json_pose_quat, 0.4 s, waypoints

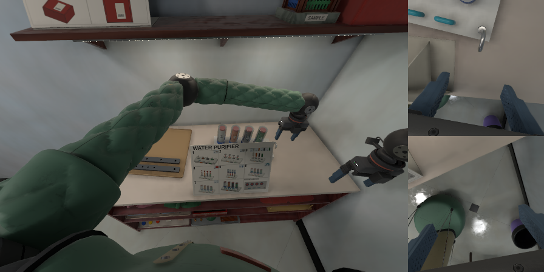R 438 -500 316, 0 0 -100, 0 -100 0, 110. L 684 -352 261, 0 0 -100, 5 -100 0, 70. Base. Head 7 47. Camera 141 0 819, 67 9 -74, 12 -99 -1
{"right": {"position": [0.438, -0.500, 0.316], "rotation": [0.000, -1.000, 0.000, 0.001], "gripper": 0.110}, "left": {"position": [0.684, -0.352, 0.261], "rotation": [0.000, 1.000, 0.025, -0.002], "gripper": 0.070}, "base": [0.000, 0.000, 0.000], "head": [0.119, 0.821]}

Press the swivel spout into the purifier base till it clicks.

{"left": {"position": [0.685, -0.352, 0.260]}}
